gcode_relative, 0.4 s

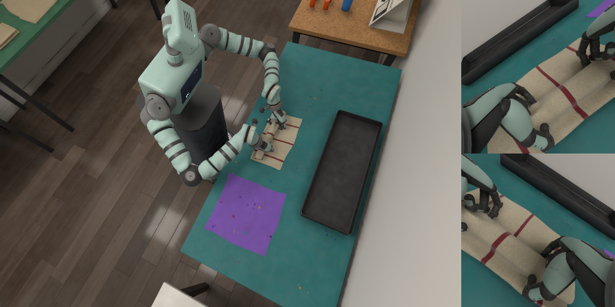R 535 -80 10, -25 25 -94, 97 -1 -26, 18, tips 14 18 91, 14 58 92, 5 38 54. L 539 46 10, -25 -25 -94, -97 1 26, 22, tips 13 -15 91, 14 -62 92, 5 -38 54. Base. Camera 732 -574 1117, -27 33 -91, 89 45 -10

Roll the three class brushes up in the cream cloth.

T1 G91 G1 X2.8 Y-7.9 Z31.1 A-4.4 B-8.1 C1.2 S20.0
T1 M100 (thumb) 0.0 0.9 0.5
T1 M100 (index) -0.8 0.6 0.3
T1 M100 (middle) 0.0 -1.0 7.5
T2 G91 G1 X3.0 Y10.0 Z29.9 A4.1 B-8.3 C-0.9 S22.1
T2 M100 (thumb) 0.9 -0.7 0.4
T2 M100 (index) -0.6 0.5 -0.8
T2 M100 (middle) 0.0 -0.5 5.8
